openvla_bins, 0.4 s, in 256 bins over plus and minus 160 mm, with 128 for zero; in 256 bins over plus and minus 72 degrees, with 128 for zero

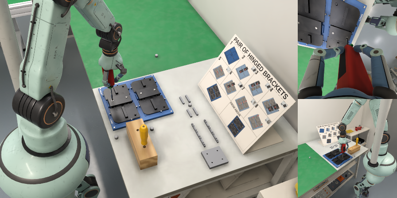R -157 -78 1374, -5 69 72, -99 8 -14, 33, tips 0 -17 143, 21 15 145, -30 4 144. Base. Camera 1927, -1 -67 -74

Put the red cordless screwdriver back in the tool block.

128 127 128 128 121 121 32 128 128 128 130 125 128 129 130 128 128 128 128
